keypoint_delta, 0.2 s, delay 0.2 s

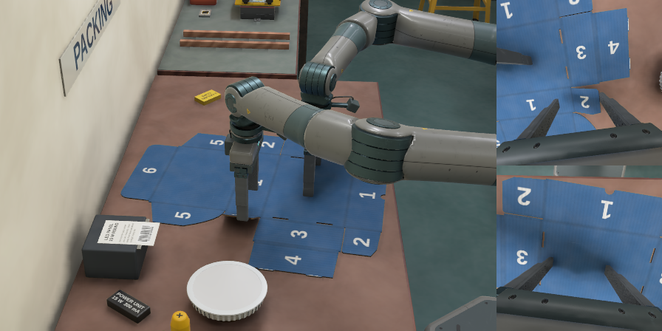R 153 1026 1554, 0 100 0, -20 0 -98, 128. L -3 976 1382, 1 100 4, -20 4 -98, 99. Base. Camera 1041, 0 54 84, 100 0 0

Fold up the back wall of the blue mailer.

R499510501502500499502500499 L488523446513518569510459550 B500500500
